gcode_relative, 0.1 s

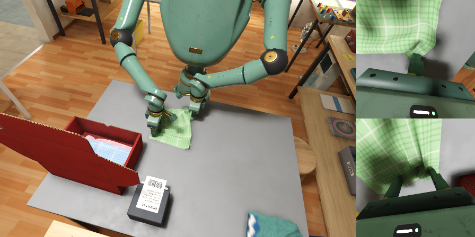R 429 -104 13, 0 -1 -100, 100 1 0, 72. L 299 52 16, 1 0 -100, -100 1 -1, 0. Base. Camera 943 77 784, -61 -10 -79, -23 97 6

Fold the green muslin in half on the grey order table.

T1 G91 G1 X0.1 Y0.1 Z-0.5
T2 G91 G1 X-0.2 Y-0.1 Z-0.8 A0.0 B0.0 C0.0 S0.2
